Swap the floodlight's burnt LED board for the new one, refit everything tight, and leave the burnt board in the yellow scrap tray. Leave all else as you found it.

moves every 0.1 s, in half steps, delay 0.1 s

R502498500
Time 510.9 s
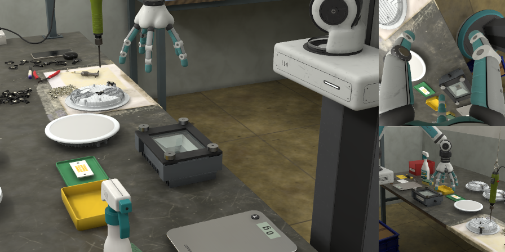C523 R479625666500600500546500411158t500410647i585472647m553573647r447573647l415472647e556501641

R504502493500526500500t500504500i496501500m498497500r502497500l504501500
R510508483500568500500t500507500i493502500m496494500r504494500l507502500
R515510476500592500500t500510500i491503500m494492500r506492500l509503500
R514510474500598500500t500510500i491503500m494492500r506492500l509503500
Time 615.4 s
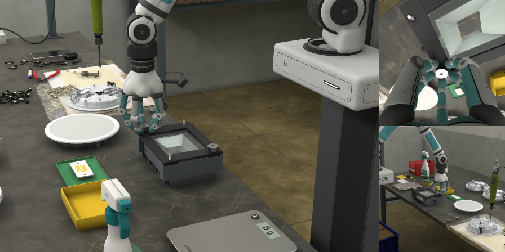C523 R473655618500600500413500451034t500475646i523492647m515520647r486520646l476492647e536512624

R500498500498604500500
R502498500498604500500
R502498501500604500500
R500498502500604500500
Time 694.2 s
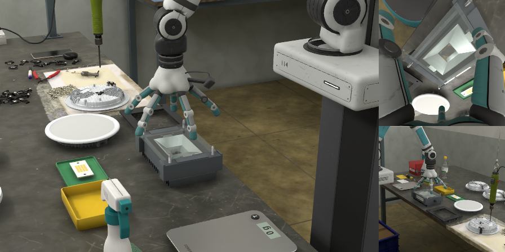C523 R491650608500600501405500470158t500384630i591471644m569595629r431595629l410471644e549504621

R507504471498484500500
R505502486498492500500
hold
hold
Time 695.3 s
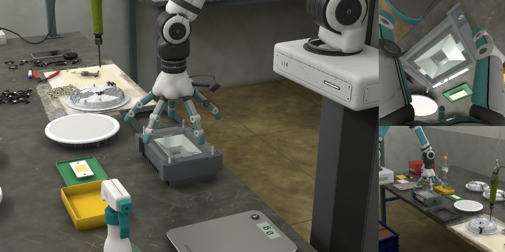C523 R493650602500600500408500460158t500384630i591471644m569595629r431595629l410471644e549504618

hold
Rt500502501i501500499m499499501r501499501l498499499
Rt500508506i507498496m496494506r505494506l493498496
Rt500516511i512496493m490486512r510486512l488496493
Rt500522514i517494489m486481515r514481515l483494489
Rt500519511m488483512r512483512
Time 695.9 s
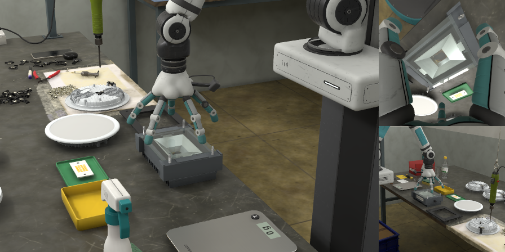C523 R493650602500600500408500460158t500395638i599468639m563587637r437586637l401468639e549504618

R500498502t500511506i509497493l491497493
Ri506498495l494498495
hold
Ri503499498
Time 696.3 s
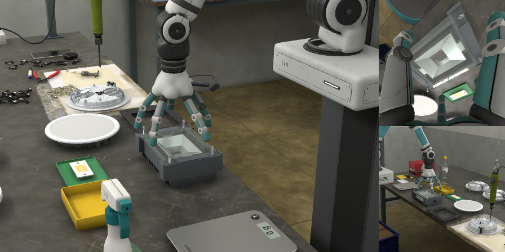C523 R493650602500600500408500460158t500410646i611464631m553574646r447573646l389464630e549504618

R500508502
R500526502
R502536501
R502536501500502498500
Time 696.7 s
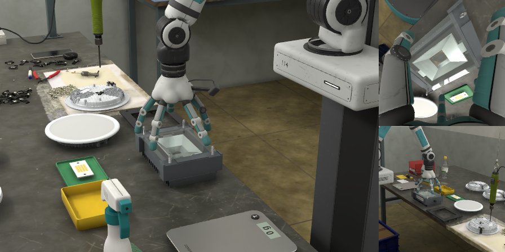C523 R493654602500600500408500460158t500410646i613463629m553573646r447573646l387463629e547506617

R502528501
R501520504500500500500
R501512504
R502506501
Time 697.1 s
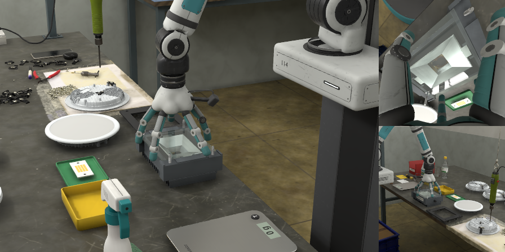C523 R493660602501600500408500461158t500410646i613463629m553573646r447573646l387463629e542509616

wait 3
Rt500504500m498497500r502497500
Rt500507500m496494500r504494500
Rt500510500m494492500r506492500
R500498502t500502501m500500501r500500501
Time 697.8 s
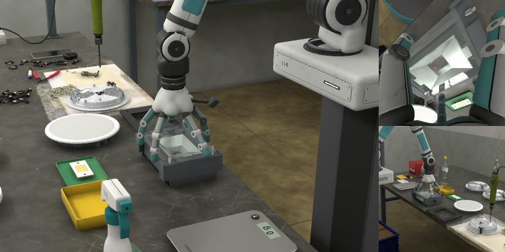C523 R493661602500600500408500461154t500415646i613463629m550569647r450569647l387463629e541510616

Rt500504502i498501502m499498502r501498502l503501502
Rt500508503i495502505m497495503r504494503l506502505
Rt500509503i494502505m495492503r505491503l506502505
Rt500510502i494502505m495492502r505491502l506502505
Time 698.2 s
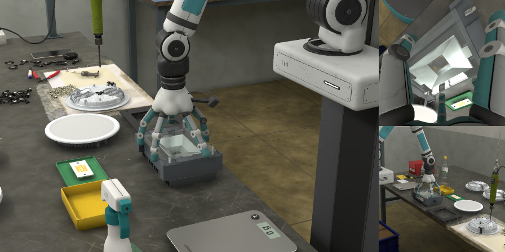C523 R493661602500600500408500461153t500416647i610464632m549568648r451569647l391464632e541510616

Ri494502505l506502505
Rt500511502i494502505l506502505
Ri494502505l506502504
Ri502499498l498500498
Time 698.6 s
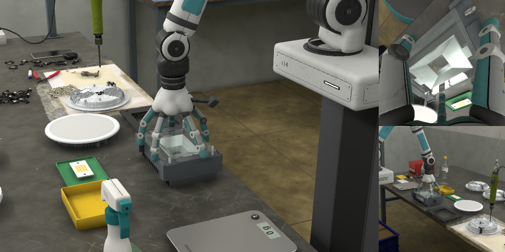C523 R493661602500600500408500461151t500416647i604466637m548567648r452568647l396466637e541510616

Ri502499498l498500498
hold
Ri502499498l498499498
Rl497499498
Ri502499498l497499497
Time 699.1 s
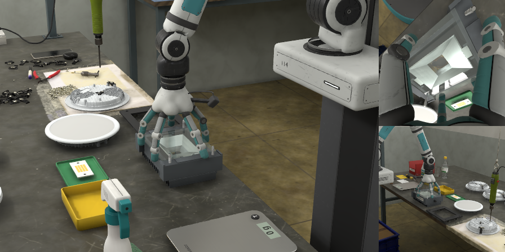C523 R493661602501600500408500461151t500416647i606465635m548568648r451568647l394466634e541510616

hold
hold
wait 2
R500486502i504499496l496499497
R500472502
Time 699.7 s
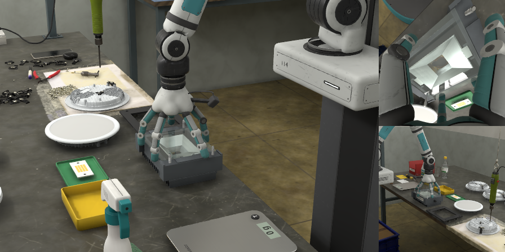C523 R493661602501600500408501461151t500416647i607465634m548568648r451568647l392465632e541510616

R502458501i504499496
R500452502
R499460513
R498474527
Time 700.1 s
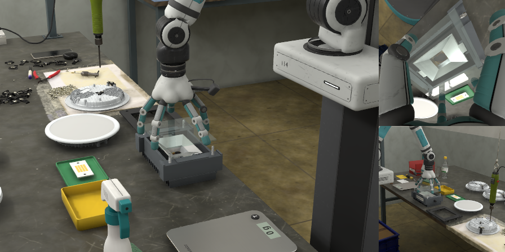C523 R493652603500600500408500461151t500416647i612464629m548568648r451568647l389464630e547506617

R497484548
R496488567
R494492586
R495496598
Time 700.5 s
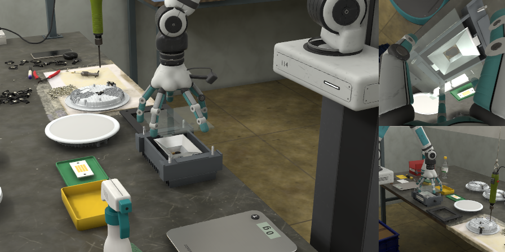C523 R492649614500600500408500461151t500416647i612464629m548568648r451568647l389464630e550503622

R494498602
R492498605
R492498605
R494498604
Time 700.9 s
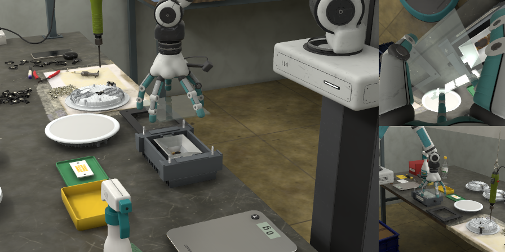C523 R490649634500600499408500461151t500416647i612464629m548568648r451568647l389464630e549504632

R492496605
R492498605
R493502598
R496510585
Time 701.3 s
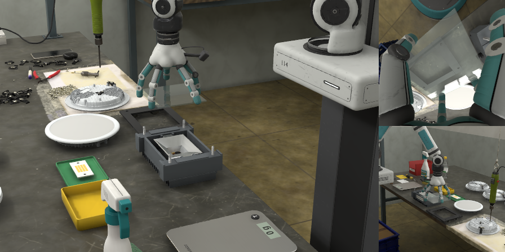C523 R488649657500600499408500461151t500416647i612464629m548568648r451568647l389464630e548505641

R498528566
R497550548
R498562527
R501564512
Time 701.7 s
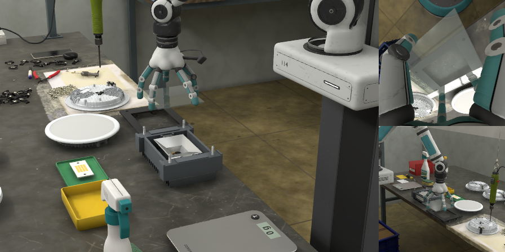C523 R487658673501600499408500461151t500416647i612464629m548568648r451568647l389464630e542511650

R501554504
R502544500
R502530500
R502518500
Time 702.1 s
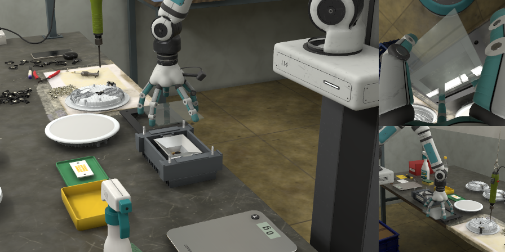C523 R487670674501600500408501461151t500416647i612464629m548568648r451568647l389464630e534518654

R502508500
hold
hold
Rt500484495m506509497r494509497
Rt500485496m507510497r493510497
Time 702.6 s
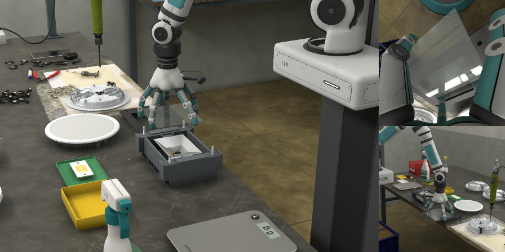C523 R487671674500600500408500461151t500416647i612464629m548568648r451568647l389464630e533520655

Rt500487495m508511495r492511495
Rt500494497m506507496r494507496
Rt500500499m503502499r498502499
Rt500502501m501500500
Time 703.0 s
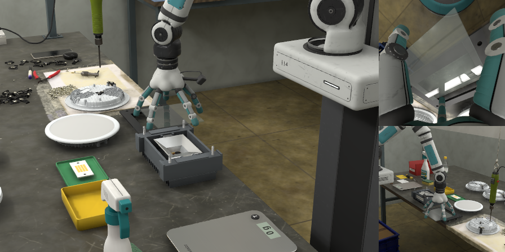C523 R487672674501600500408500461158t500401642i612464629m556579643r443579643l389464630e533520655

hold
Rt500502501m499499500
Rr500499500
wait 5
R501498498
hold
hold
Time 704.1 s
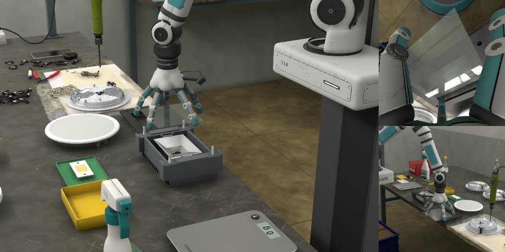C523 R487672674501600500408500461158t500404643i612464629m557578643r443578643l389464630e533520655

hold
R502488500t500510503i501500500m494491503r506492503l499499499
R502474500t500514503m492489503r508489503
R502464500t500515503m491488503r509488503
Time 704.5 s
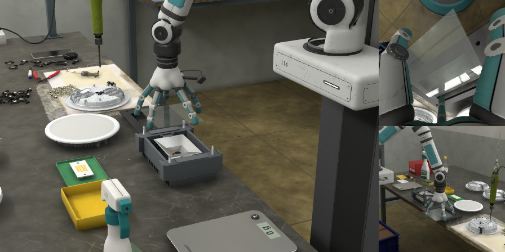C523 R487671674501600500408500461158t500406644i612463629m555576644r444576644l388464630e533520654

R504456499t500512501m493490501r508490501
R502436493t500509500m493490500r507491500
R504422483t500506500m493491500r507491500
R506434464t500504500m493491500r507491500
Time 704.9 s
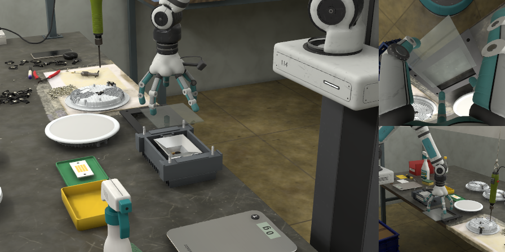C523 R487661673500600500408500461137t500424647i613463629m545562647r455562647l388463629e539513651

R507456445t500505500m494491500r507491500
R506478422t500506500m493491500r507491500
R508492407t500508500m493490500r507490500
R510498399t500509500m497496500r503496500
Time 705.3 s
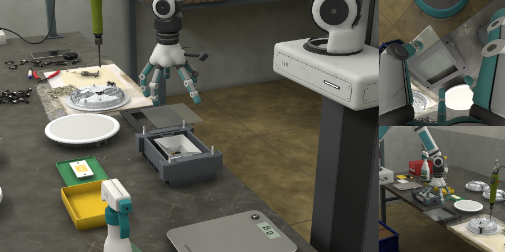C523 R488650659500600500408500461112t500431647i613463629m536550647r464550647l388463629e546506643

R510498397t500509500m497496500r503496500
R510500397t500509500r502497500
R510500399t500498500m500499500r500499500
R510498399t500510499i498501502m493489499r507489499l500500501
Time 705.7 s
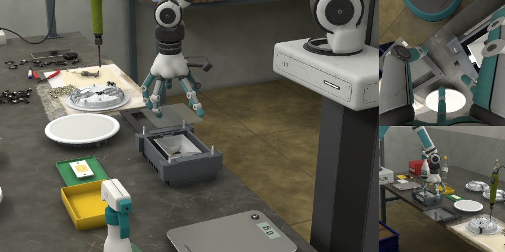C523 R490650636501600501408501461096t500442647i613463629m532545647r468545647l388463629e548504633

R511498401t500501500i500499500m499499500r500499500l499500500
R511500409t500504500i500500499
R507500420t500501500r498504500
R506500433t500501500r499502500
